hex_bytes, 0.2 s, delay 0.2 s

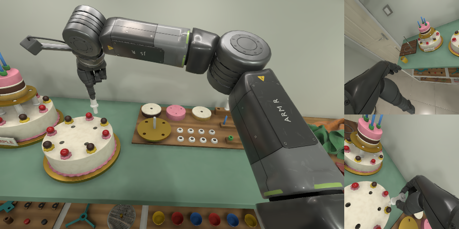R -225 276 453, 0 100 0, -47 0 88, 3, tips 15 35 124, 15 62 125, 7 45 64, -10 42 58, -22 41 52. L -531 119 24, 0 100 0, 57 0 -82, 96, tips 15 12 123, 21 -106 124, 4 -106 125, -13 -107 122, -28 -104 102. Base. Head -35 30. Camera 474, 5 59 80, 100 -8 0

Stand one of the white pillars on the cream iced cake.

8DE8188E48048017DFFFF8008008008008008008008008008008008008008008007FA802801800800800000800800800800800800800800800800800800800800800800800800800800
